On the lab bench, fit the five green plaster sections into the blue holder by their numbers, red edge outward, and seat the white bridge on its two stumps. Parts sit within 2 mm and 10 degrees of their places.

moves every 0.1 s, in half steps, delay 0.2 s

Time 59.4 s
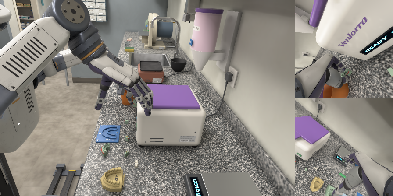C527 R487564351500600500600500505096t515488623i521606624m504606625r487607622l472604602e427556285 L490623464492594533403500476004t515466624i516439625m506456566r490459558l479460553e434573518

hold
hold
L487494493500506500500m500499500r499498499l500499500
L471488484500516500500
L448484467500532500500
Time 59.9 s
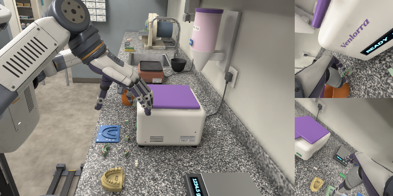C527 R487564351500600500600500505096t515488623i521606624m504606625r487607622l472604602e427556285 L490622464492594533403500476004t515466624i516439625m507456563r490458556l478459551e434572518

L430488453500546498500
L420492441500558498500e480494516
L418498432500566498500e483494513
L427500428500570500500e487498512
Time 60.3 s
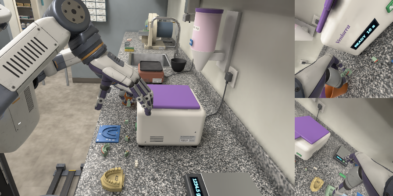C527 R487564351500600500600500505096t515488623i521606624m504606625r487607622l472604602e427556285 L481620458500594534400501496004t515466624i516439625m507455563r490457556l478458551e431571520

L441500431498570500500e488502508
L457500432498570500500e490504510
L471502433498570500500
L487512432498572500500
